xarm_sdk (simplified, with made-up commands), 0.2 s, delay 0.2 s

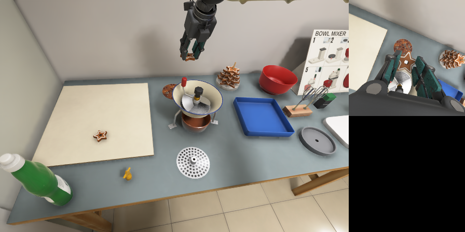R 788 -296 259, 34 -7 -94, -21 -98 -1, 38. Base. Camera 314 38 555, 55 -35 -76, -45 -89 8
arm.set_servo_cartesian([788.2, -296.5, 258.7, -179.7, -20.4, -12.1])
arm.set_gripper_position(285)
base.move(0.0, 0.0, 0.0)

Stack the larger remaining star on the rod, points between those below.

arm.set_servo_cartesian([793.5, -399.2, 263.3, -180.1, -20.5, -11.1])
arm.set_gripper_position(279)
